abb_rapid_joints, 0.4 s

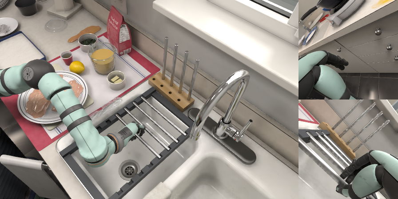R joints 15 117 -141 73 -37 -102 -81, 32 -813 25, 31 -29 -91, 65 -63 42, 10, tips 13 26 104, 18 49 106, 3 49 105. L joints -11 86 51 137 111 -97 72, 396 360 41, 0 0 -100, -100 0 0, 81, tips 13 10 103, 18 -89 104, 3 -89 105. Torso joints 139. Base. Camera -392 -875 775, 61 3 -79, 6 -100 1
T_ROB_R: MoveAbsJ [15.2,117.5,-140.7,72.7,-36.7,-101.9,-80.8], vmax, fine, tool0;
T_ROB_R: g_MoveTo 10.4;
T_ROB_R: Set_thumb [12.8,25.9,104.3];
T_ROB_R: Set_index [18.0,48.7,105.5];
T_ROB_R: Set_middle [3.2,49.2,105.4];
T_ROB_L: MoveAbsJ [-11.4,86.2,50.9,137.2,110.9,-96.8,72.0], vmax, fine, tool0;
T_ROB_L: g_MoveTo 80.6;
T_ROB_L: Set_thumb [12.8,10.3,103.3];
T_ROB_L: Set_index [17.8,-89.0,104.3];
T_ROB_L: Set_middle [3.4,-89.5,105.3];
Set_torso [138.7];
Set_base [0.0,0.0,0.0];

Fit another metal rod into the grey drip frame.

T_ROB_R: g_MoveTo 27.0;
T_ROB_R: Set_thumb [12.7,19.5,104.3];
T_ROB_R: Set_index [18.1,58.4,105.5];
T_ROB_R: Set_middle [3.2,58.9,105.4];
